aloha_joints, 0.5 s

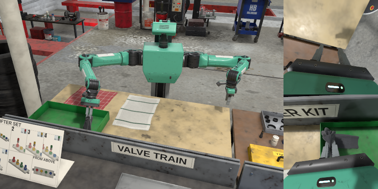R joints 104 59 -103 85 -102 64 32, 741 -465 151, 51 -9 -86, -6 -100 6, 9. L joints 95 90 -87 121 94 -96 -65, 419 480 117, 0 0 -100, -99 10 0, 48. Torso joints 542. Base. Camera 1993 -60 1094, -85 -5 -52, -6 100 1
[1.652, 1.571, -1.522, 2.105, 1.632, -1.680, -1.135, 0.44, 1.810, 1.031, -1.794, 1.475, -1.779, 1.123, 0.553, 0.08, 0.542, 0.000, 0.000, 0.000]

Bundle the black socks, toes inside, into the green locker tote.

[1.652, 1.571, -1.522, 2.105, 1.632, -1.681, -1.135, 0.44, 1.676, 1.023, -1.740, 1.263, -1.528, 1.095, 0.485, 0.07, 0.542, 0.000, 0.000, 0.000]
